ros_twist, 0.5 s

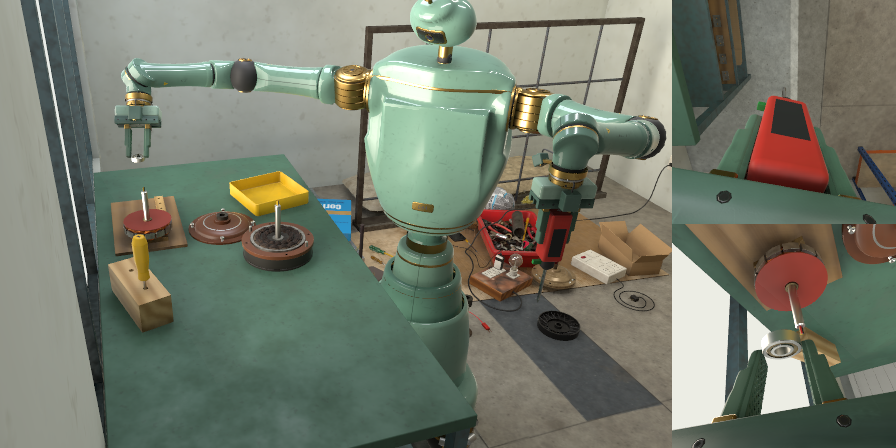R 401 -719 215, 54 23 -81, -39 92 0, 34. L 519 320 245, 1 0 -100, -40 92 0, 42. Base. Camera 1699 233 842, -84 -26 -47, -31 95 4

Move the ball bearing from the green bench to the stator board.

right_twist: {linear: {x: 0.103, y: 0.080, z: -0.074}, angular: {x: 0.00, y: 0.01, z: -0.02}}
right_gripper: {position: 0.027}
left_twist: {linear: {x: 0.000, y: 0.000, z: 0.000}, angular: {x: 0.00, y: 0.00, z: 0.00}}
left_gripper: {position: 0.032}
cmd_vel: {linear: {x: 0.000, y: 0.000}, angular: {z: 0.000}}
